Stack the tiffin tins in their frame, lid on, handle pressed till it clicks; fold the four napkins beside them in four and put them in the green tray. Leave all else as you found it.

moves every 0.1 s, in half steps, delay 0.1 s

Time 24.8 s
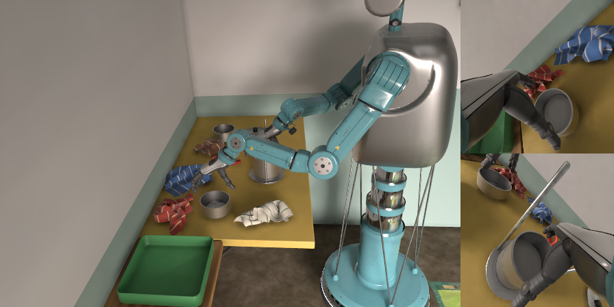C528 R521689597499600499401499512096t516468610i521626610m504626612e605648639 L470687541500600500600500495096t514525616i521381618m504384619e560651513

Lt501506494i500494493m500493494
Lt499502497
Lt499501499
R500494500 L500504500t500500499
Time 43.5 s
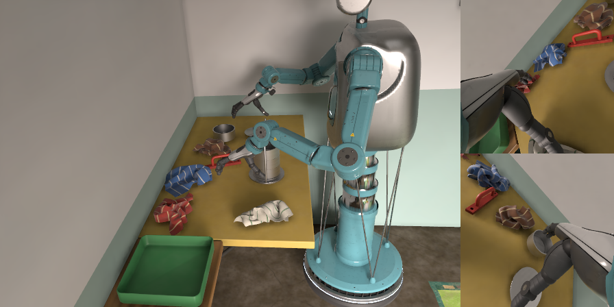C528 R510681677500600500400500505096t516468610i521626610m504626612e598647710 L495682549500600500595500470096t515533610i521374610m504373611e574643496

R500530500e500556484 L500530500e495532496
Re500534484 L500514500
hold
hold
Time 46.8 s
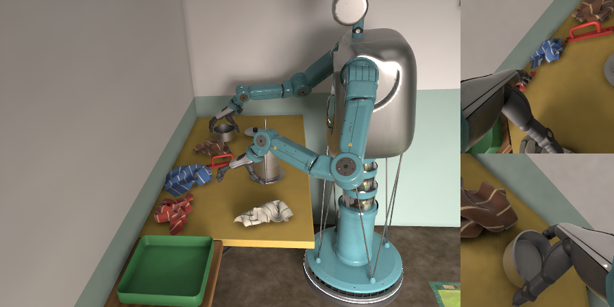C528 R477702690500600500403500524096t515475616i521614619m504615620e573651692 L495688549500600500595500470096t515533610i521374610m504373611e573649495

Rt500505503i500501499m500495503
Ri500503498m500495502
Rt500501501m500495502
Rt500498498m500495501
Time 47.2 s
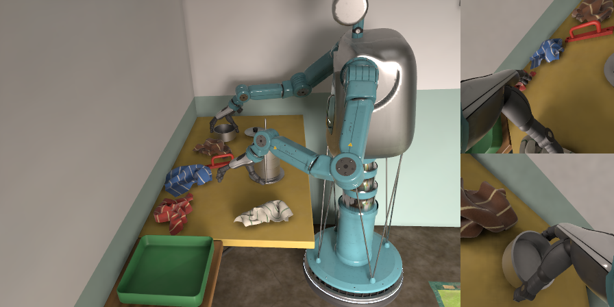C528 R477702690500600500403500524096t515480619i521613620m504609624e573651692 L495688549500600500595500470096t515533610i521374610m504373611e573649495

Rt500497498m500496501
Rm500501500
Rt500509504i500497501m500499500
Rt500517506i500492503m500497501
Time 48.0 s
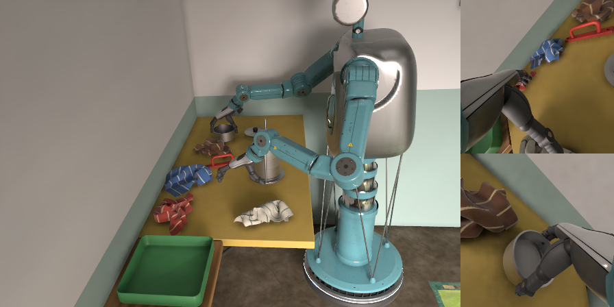C528 R477702690500600500403500524096t515486621i521610620m504606625e573650692 L495688549500600500595500470096t515533610i521374610m504373611e573649495

R500486500t500514503
R500476500i499491503
R500464500
R501454497
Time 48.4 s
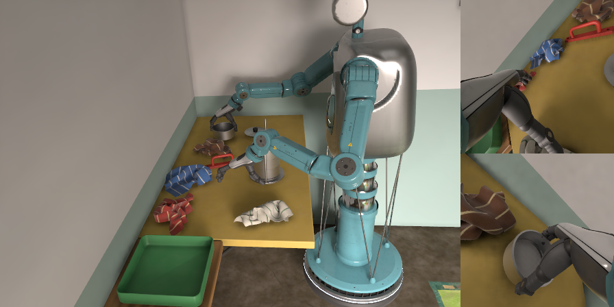C528 R477699690500600500403500524096t516487621i521610620m504607625e573650693 L495688549500600500595500470096t515533610i521374610m504373611e573649495

R501446495
R508438482
R519432461
R526432443t498513502m501489501
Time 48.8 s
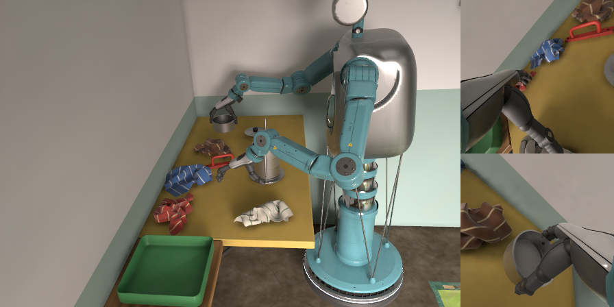C528 R478687687500600500403500524096t516487621i521611620m504607625e573649694 L495688549500600500595500470096t515533610i521374610m504373611e573649495

R532440428
R532448421
R533456418e491504477
R530460413e485494483
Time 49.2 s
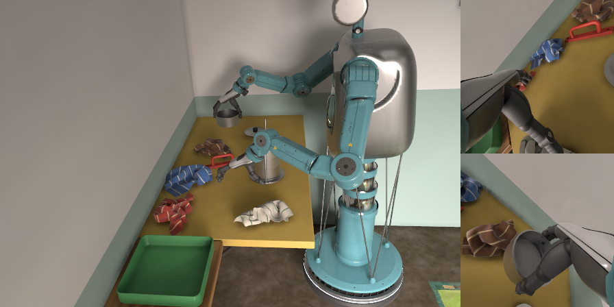C528 R485674672500600500403500524096t516487621i521611620m504607625e573651692 L495688549500600500595500470096t515533610i521374610m504373611e573649495

R528466409e477484485
R524470407499496498500t498511502i500490503e472474488
R519472407499494498500e466468490
R517476406500492500500e466474474 L500500500
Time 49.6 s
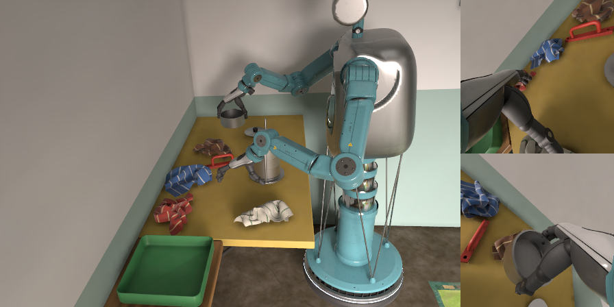C528 R490667652500600500402500522096t515487621i521610620m504607625e569648689 L495688549500600500595500470096t515533610i521374610m504373611e573649495

R513480404500490500500e472484456
R512480402499488498500
R515484403499490498500
R516490405500492500500
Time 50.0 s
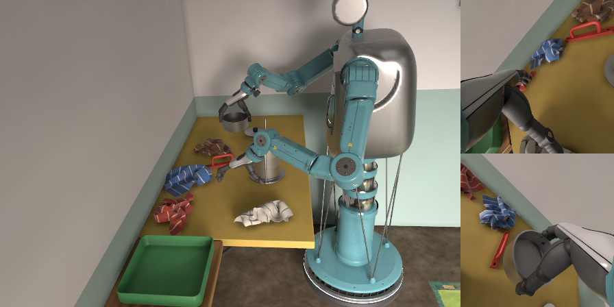C528 R493663632500600500401500515096t515487621i522610620m504607625e562643681 L495688549500600500595500470096t515533610i521374610m504373611e573649495

R517494406e479476452
R515496412498498501500e472460465
R513498420e472456468
R517500427e475460466
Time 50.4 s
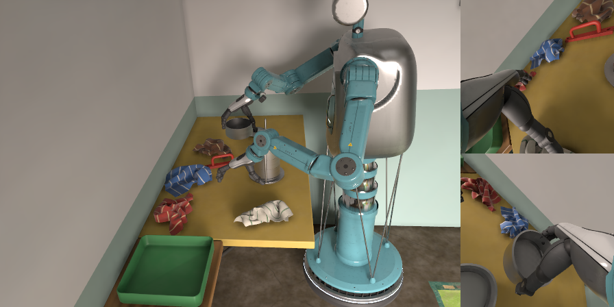C528 R496662612500600500401500512096t515487621i522610620m504607625e557638670 L495688549500600500595500470096t515533610i521374610m504373611e573649495

R524500435e481464467
R536500451e486472480
R546502473e493482500
R552504490t498510502i498490503e495490512
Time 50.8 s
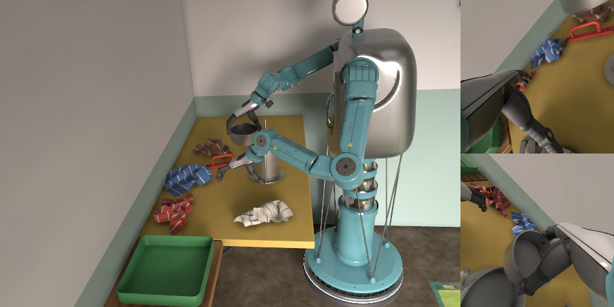C528 R503662599500600500401500512096t515487621i522610620m504607625e553631664 L495688549500600500595500470096t515533610i521374610m504373611e573649495

R553504495m501488501e495490515
R554506494e494488510
R554506494e494486506
R548506495e495486503
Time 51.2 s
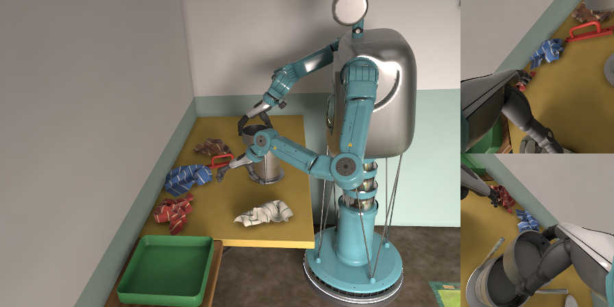C528 R514663598499600499401499512096t515487621i521610620m504606625e552629666 L495688549500600500595500470096t515533610i521374610m504373611e573649495

R536504495e496488500
R524502497e496492498
hold
hold
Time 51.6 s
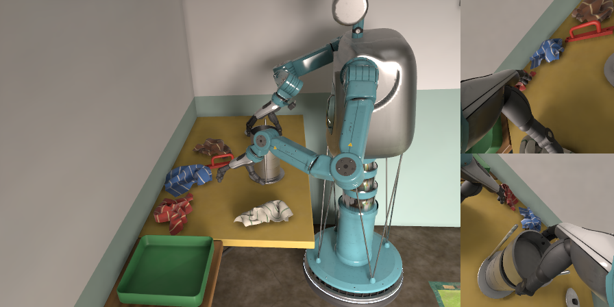C528 R521664597500600500401500512096t515487621i521610620m504606625e551627667 L495688549500600500595500470096t515533610i521374610m504373611e573649495

hold
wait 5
R502502499
R503506498e497490499
R503508498e496484500
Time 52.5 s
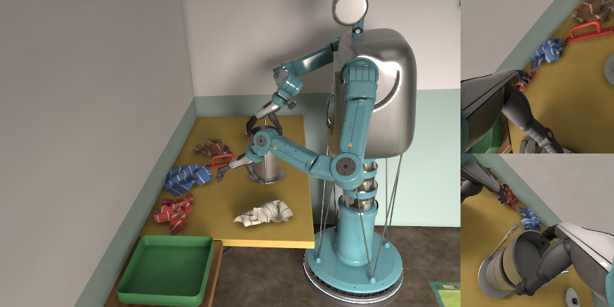C528 R521664597500600500401500512096t515487621i521610620m504606625e551627667 L495688549500600500595500470096t515533610i521374610m504373611e573649495

R500510500e496488500
R501512502e498498501
R501512502
R500510500t499510502m501488502
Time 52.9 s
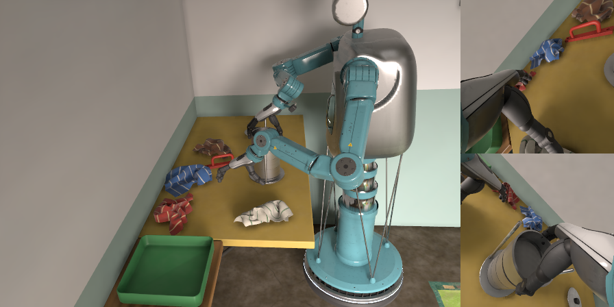C528 R522667597500600500401500512096t515487621i521610620m504606625e551625667 L495688549500600500595500470096t515533610i521374610m504373611e573649495

R500508500
hold
hold
hold
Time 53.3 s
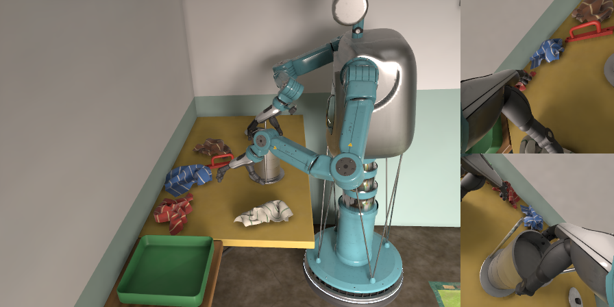C528 R522668597500600500401500512096t515486621i521610620m504606625e551625667 L495688549500600500595500470096t515533610i521374610m504373611e573649495

Rt499505501i499495502m501494501
Rt499500500i500500501m500499500
Rt500499499i500501499m500501499
Rt500498499i500501499m500501499
Rt500498499i500501499m500502499
Rt500497498i500503498m500503498
Rt500491495i500511493m500512492
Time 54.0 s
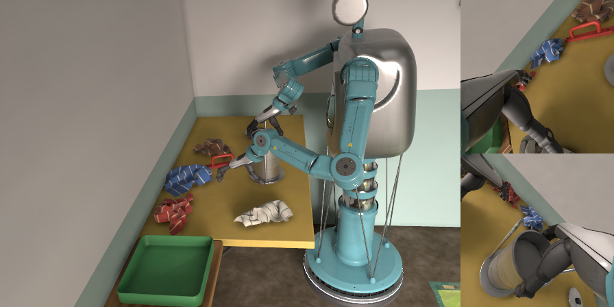C528 R522668597500600499401500512096t515484620i521613619m504609624e551625667 L495688549500600500595500470096t515533610i521374610m504373611e573649495

Rt501486492i500515490m500513491
Ri500513490m500511491
Rt500492494i500506495m500509493
Ri500501500
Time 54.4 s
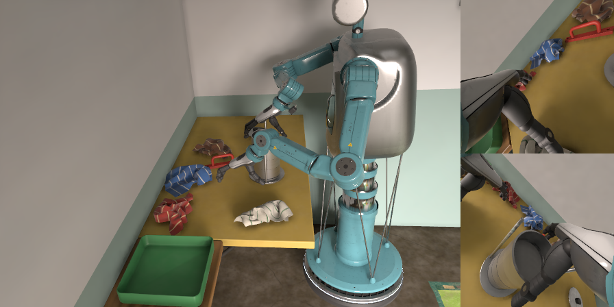C528 R522668597500600499401500512096t516470612i521627609m504622615e551625667 L495688549500600500595500470096t515533610i521374610m504373611e573649495

Ri500498502
hold
hold
R500488500e496486498
R500476500e492472498
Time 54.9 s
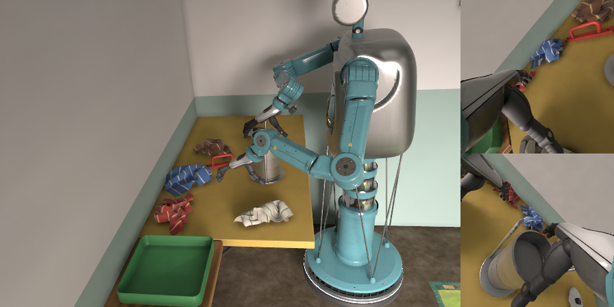C528 R522668597500600499401500512096t515467610i521626610m504626611e551625667 L495688549500600500595500470096t515533610i521374610m504373611e573649495

R499464498e487458498
R491460501e486448499
R459468506502500499500e487448505
R427482513e492464507
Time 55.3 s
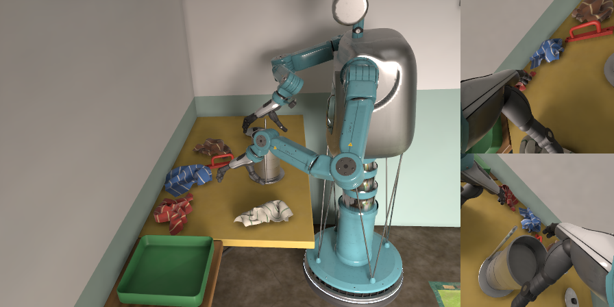C528 R521661597500600500401500512096t515467610i521626610m504626611e549617668 L495688549500600500595500470096t515533610i521374610m504373611e573649495

R408492517e497480506
R408496522e499488505
R423502539e501496521
R441508561e504510542
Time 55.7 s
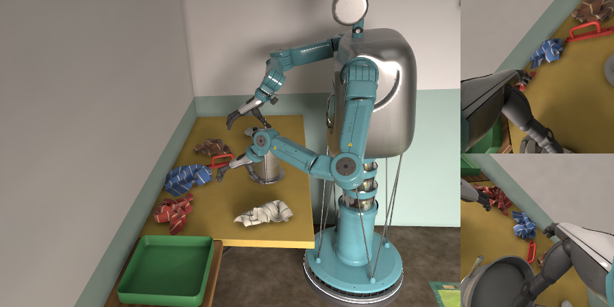C528 R504659600501600500401501512096t515467610i521626610m504626611e547611668 L495688549500600500595500470096t515533610i521374610m504373611e573649495

R462514581e510518564
R483520589e516518579
R500522591e522514585
R510528592500502500500e527514584
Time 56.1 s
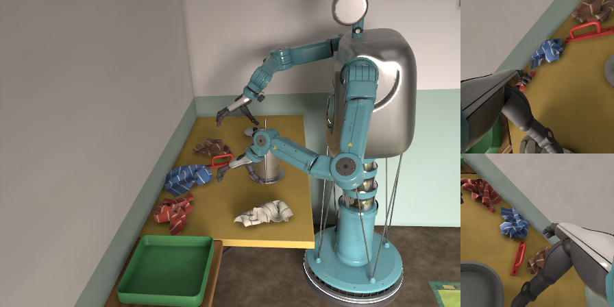C528 R495661616500600500401500512096t515467610i521626610m504626611e549614680 L495688549500600500595500470096t515533610i521374610m504373611e573649495

R512532591500504500500e531516579
R512534588500506500500e534516573
R516538586500508500500e537516566
R518540585500508500500e539516563
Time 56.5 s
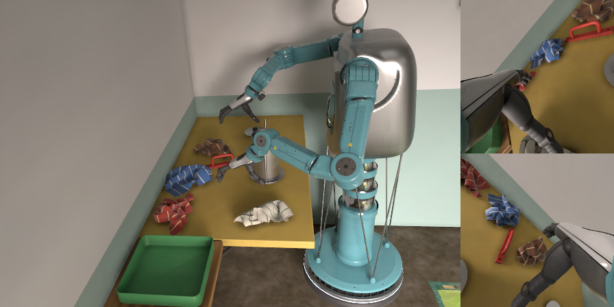C528 R497668635500600500401500515096t515467610i521626610m504626611e556617697 L495688549500600500595500470096t515533610i521374610m504373611e573649495

R519544584500508500500e542516559
R521544578500510500500
R519538563502508499500
R514528543502506499500
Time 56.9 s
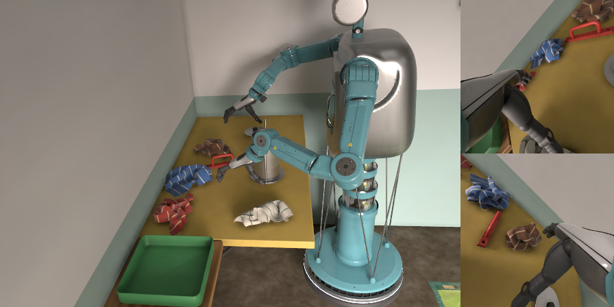C528 R501677653499600500402499521096t515467610i521626610m504626611e565621710 L495688549500600500595500470096t515533610i521374610m504373611e573649495

R507514524
hold
R500500500
hold
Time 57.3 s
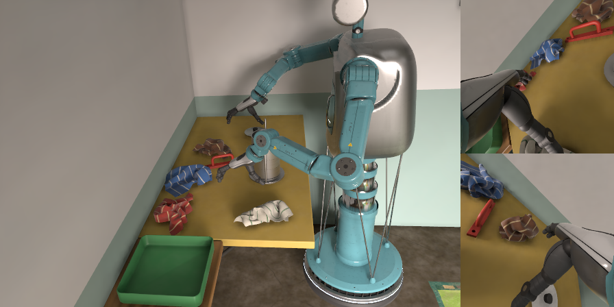C528 R503681659500600500403500524096t515467610i521626610m504626611e569622714 L495688549500600500595500470096t515533610i521374610m504373611e573649495

hold
hold
Re504514500
R499500498e516542495
Re523564488
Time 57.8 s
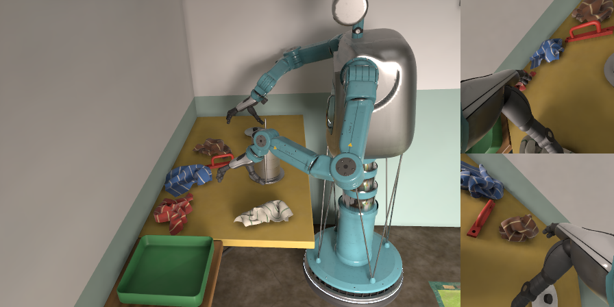C528 R503681659500600501403500524096t515467610i521626610m504626611e569623714 L495688549500600500595500470096t515533610i521374610m504373611e573649495

Re527570482
Re528570477
R500500500500500500500e528568469
Re528566465
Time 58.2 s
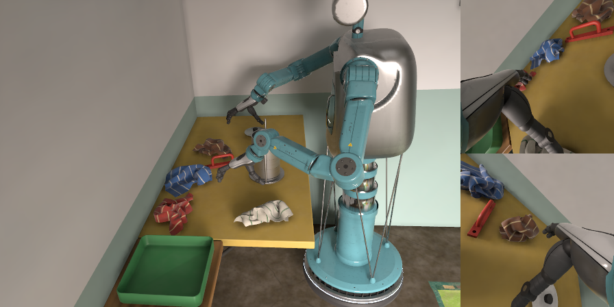C528 R503681659500600500403500524096t515467610i521626610m504626611e574637710 L495688549500600500595500470096t515533610i521374610m504373611e573649495

Re527564459
Re527562451
Re527560444
Re526556438
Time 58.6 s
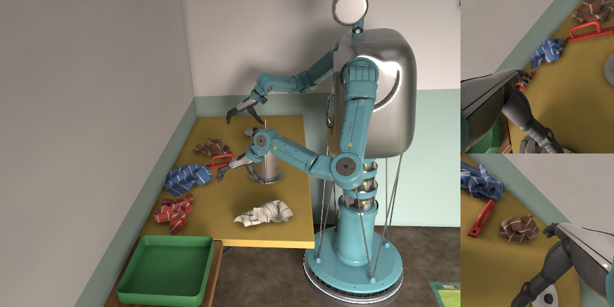C528 R503681659500600500403500524096t515467610i521626610m504626611e580651701 L495688549500600500595500470096t515533610i521374610m504373611e573649495

R501500497e525550432
Re522544427
Re517530446
R500502500
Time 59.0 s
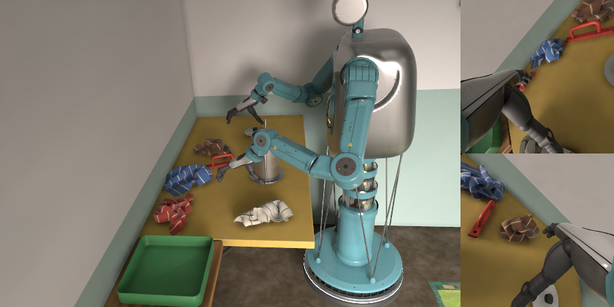C528 R503681659500600500403500524096t515467610i521626610m504626611e585662687 L495688549500600500595500470096t515533610i521374610m504373611e573649495

hold
hold
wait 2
Rt500502502i500498503m501499501
Rt501507506i501492508m501494505
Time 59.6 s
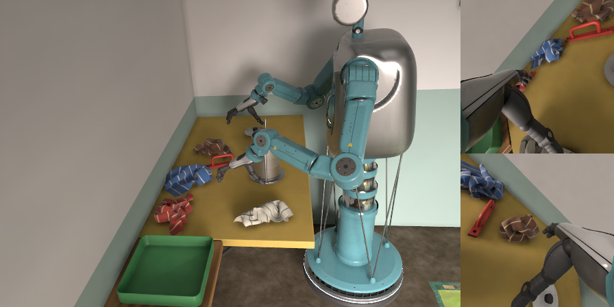C528 R503681659500600500403500524096t515467610i521626610m504626611e586663684 L495688549500600500595500470096t515533610i521374610m504373611e573649495

Rt501514510i502485512m502488510
Rt497518511i502483511m502484512
Rt500514507i502486507m502486509
Rt501508504m501490505
